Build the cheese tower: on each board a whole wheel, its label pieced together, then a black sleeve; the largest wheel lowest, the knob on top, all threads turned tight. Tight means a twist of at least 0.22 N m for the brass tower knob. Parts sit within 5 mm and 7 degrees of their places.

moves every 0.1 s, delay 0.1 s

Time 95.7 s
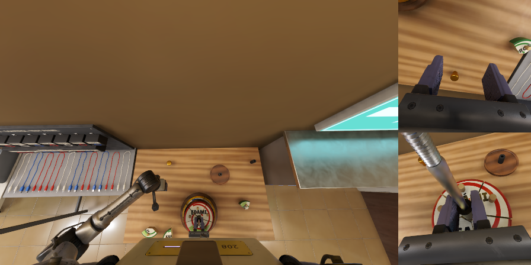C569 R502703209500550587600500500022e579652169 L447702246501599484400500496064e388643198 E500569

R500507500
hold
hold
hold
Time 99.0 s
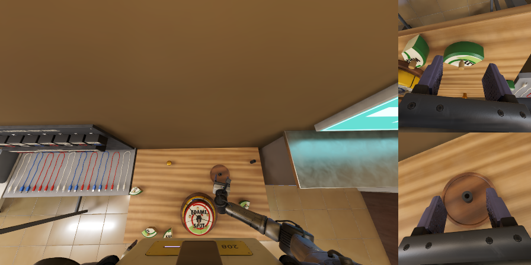C569 R539736262515562577598500482064e590657202 L422733169512595529408500538064e388613147 E500569

R501529512
R502523512
R503517512500500500460
R502509508500500500460
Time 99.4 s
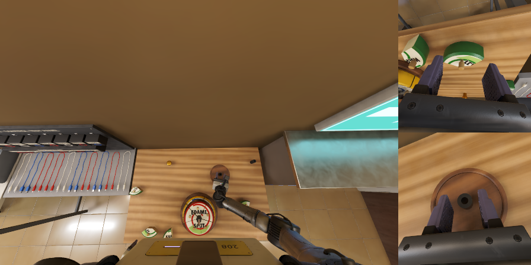C569 R540747267515561578598500482038e583659207 L422733169512595529407500538064e388613147 E500569

R500503503499500500467
R500500499
R500500499500500500500
hold
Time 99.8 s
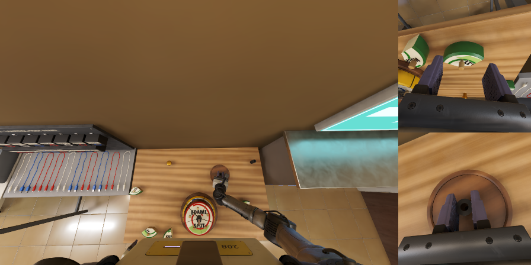C569 R540749269515562577598500482022e582659208 L422733169512595529407500538064e388613147 E500569

R500497500
R500484500
R500468500
R500451498e533490490
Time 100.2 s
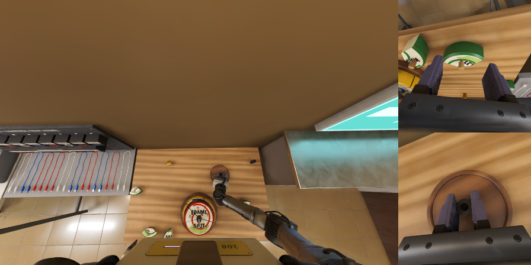C569 R540746268515562577598500482022e584659207 L422733169512595529408500538064e388613147 E500569

R497439496
R492435488501499500500
R486437479501497500500
R482440471501496500500
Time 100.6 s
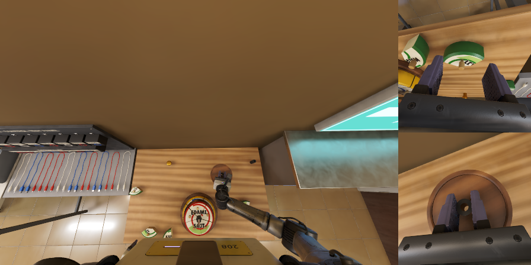C569 R539722266514562577598500482022e598654201 L422733169512595529408500538064e388613147 E500569

R479441469501496500500
R478442467500496500500
R478443468500496500500
R479443467501496500500e495499483
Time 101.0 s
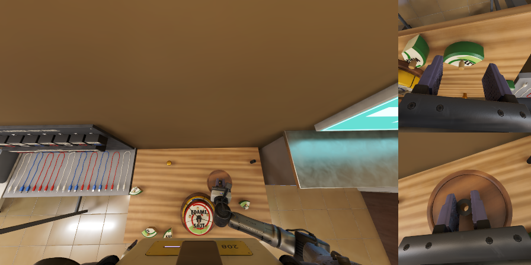C569 R531696253509562578599500488022e603651193 L422733169512595529408500538064e388613147 E500569

R478443467501496500500
R478446467501497500500
R478452467501497500500
R478467468500497500500
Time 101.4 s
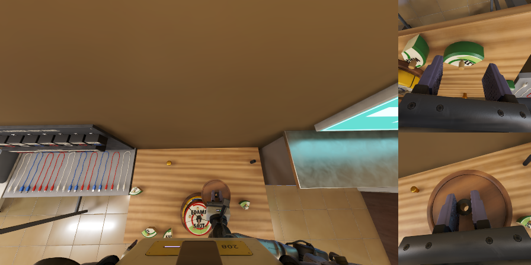C569 R522673239505562578600500494022e599650184 L422733169512595529408500538064e388613147 E500569

R479483469500498500500
R479495469501498500500
R479501469
R480503469500498500500e486499486
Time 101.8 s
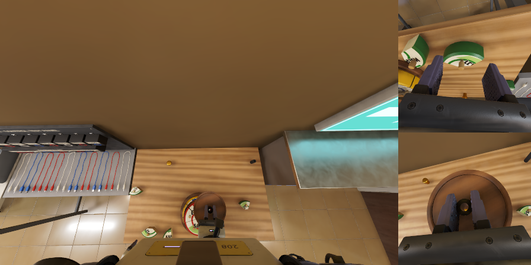C569 R512663224502561579600500498022e589650173 L422733169512595529408500538064e388613147 E500569

R480504469
R481504471500498500500
R484503475
R491501485
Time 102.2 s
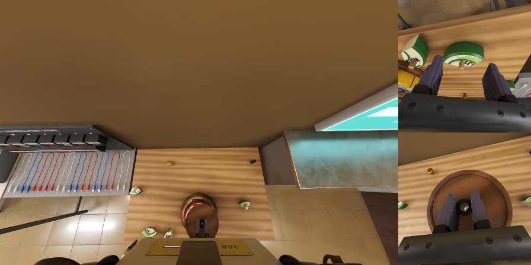C569 R505665212501561579600500500022e585650168 L422733169512595529407500538064e388613147 E500569

hold
hold
hold
R499505500
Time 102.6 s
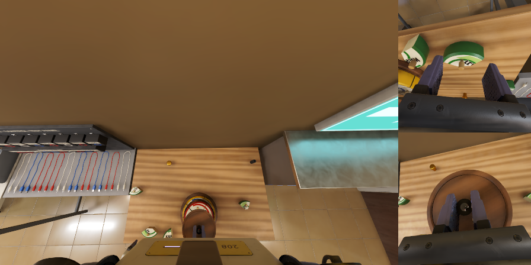C569 R502665209500561579600500500022e583649166 L422733169512595529407500538064e388613147 E500569

R499510500
R499512500
R500512500
R500513500
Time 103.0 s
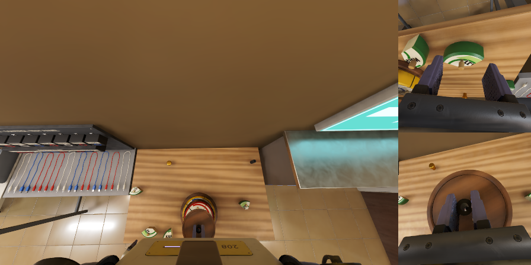C569 R502669208500561579600500500022e583650167 L422733169512595529407500538064e388613147 E500569

R500512500
R500507500
hold
hold
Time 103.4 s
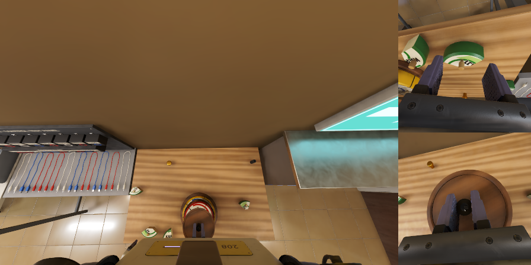C569 R502673209500561579600500500022e583650168 L422733169512595529407500538064e388613147 E500569

R500513500
R500528500e502503509 L500501502500500500467
R500536500e501504511 L505505513
R500537500e500504509 L510509524
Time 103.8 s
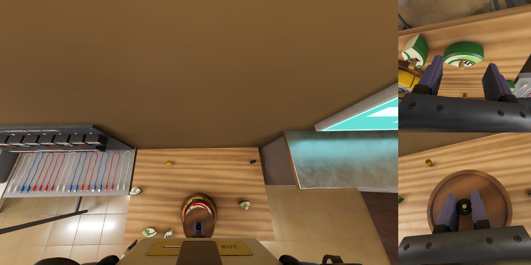C569 R502681209500561579600500500022e584651171 L422734170512595529408500538064e387615148 E500569

R500533500 L512513526
R500526499 L510515521
R500518499 L506517514
R500512500499500500520 L504517509500500500460
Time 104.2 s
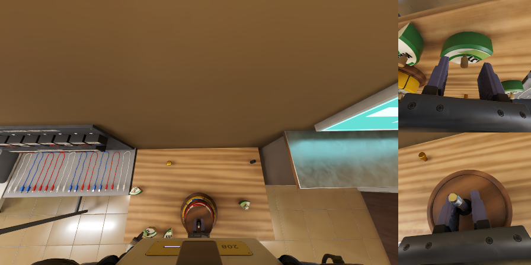C569 R502693209500561579600500500022e583652172 L426739179512595529408500538044e387621154 E500569

R500506499 L502511503500500500465
hold
hold
hold
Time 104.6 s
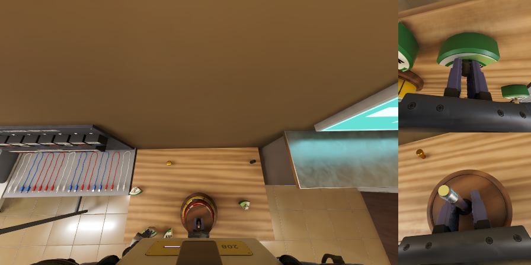C569 R502697208500562579600500500031e582653173 L427743182512595529407500538012e390625155 E500569

hold
R500498499 L500497499
R500490490 L500486499
R500482479 L500472500e479482504
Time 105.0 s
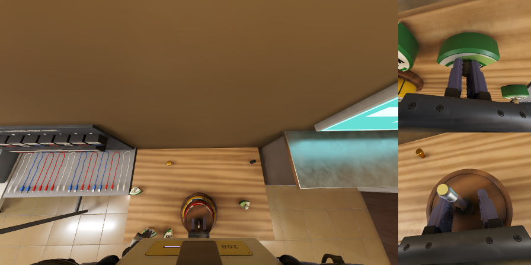C569 R502696208500562579600500500042e582652172 L427742182512595529407500538012e388623155 E500569

R502478470499502500500 L500462500
R507479468498507500522 L502459500
R519486465495518501500 L509459499500498500500
R530495465492528502500 L517462498500495500500
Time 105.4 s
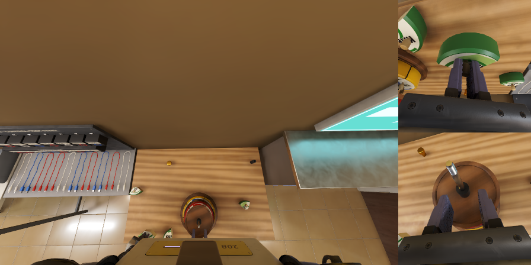C569 R503688197504563578600500496042e583649165 L427729182512595528408500538012e380615156 E500569

R536502468490534503500e497474460 L526469498500493500500e500491493
R538506471489537504500e498473463 L533475497501492500500e505502496
R538509477490538506500 L537480497501491500500e508510498
R538513485491538507500 L539481496500490499500e514512493
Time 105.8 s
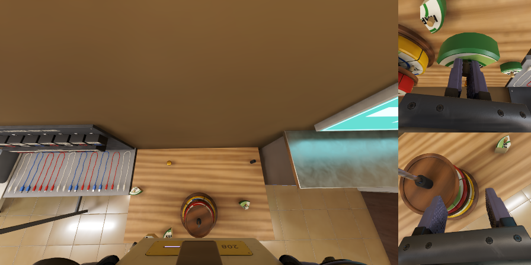C569 R517688183533574559587501451064e582639149 L437715180509595529404500529012e379611154 E500569

R537516494492538508500 L539482496500490499500e517513492
R536519501493538509500 L538482495500490500500e521512489
R535523509495538510500 L538482496500490500500e524512486
R534525515496537511500 L539482496500490500500e525514488
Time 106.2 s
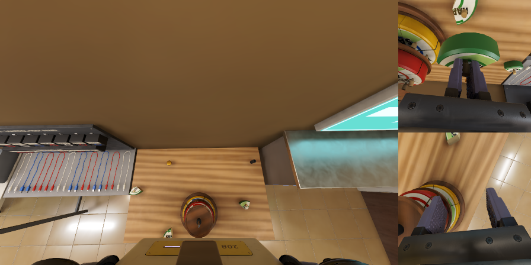C569 R535696180548585521540500408064e587632144 L456706178504595530401500513012e389617149 E500569

R533526518498537512500e516499506 L538482496500490500500e528513486
R533526520500538512500e516499507 L539482497500490500500e532509483
R532527521501538512500 L539482495500490500500e532511486
R532526521502537512500 L538481495500490500500e532511489
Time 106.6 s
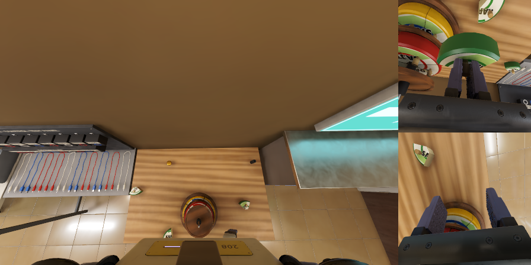C569 R548706187539592498492501400064e592632146 L470699177500595531400500500012e398621144 E500569

R531526521504537511500 L537482496500491500500e535507486
R532526522506538510500 L538482495500491500500e539504483
R532526523507538509500 L539482495500490500500e537508490
R532525524508537508500 L538481496500490500500e537509494
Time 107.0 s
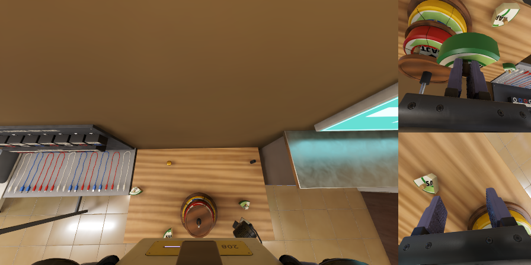C569 R562718196518598487440500420064e596631147 L487691175495595530401500485012e413624138 E500569

R532525524510536507500 L538482500500490500500e541505492
R530523521510533505500 L538484504500489500500e545502491
R524518517508527503500 L535488515500488500500
R517513513506519502500 L531492525500488500500
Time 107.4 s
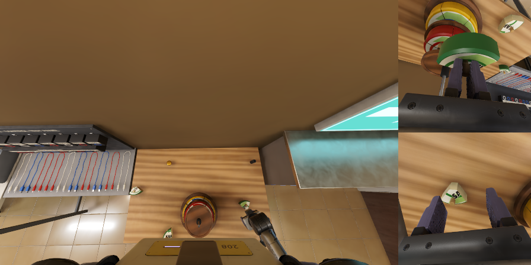C569 R577729207501600496406500467064e593633147 L505682175490595529405500468012e436627135 E500569

R508507507503510501500 L525495532500489499500
L519498535500491499500
R499500500 L510502535500493500500
L503504531500494500500
